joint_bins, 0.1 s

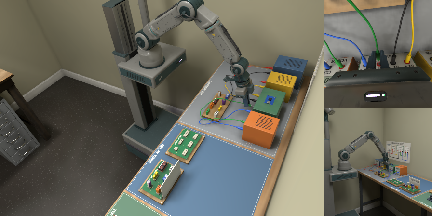R joints 2 49 5 93 -7 22 2, 672 19 54, 26 3 -97, -7 100 1, 10. Torso joints 537. Camera 977 -909 948, -52 52 -68, 78 61 -13

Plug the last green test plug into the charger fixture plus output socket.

128 129 128 126 128 129 128 0 128
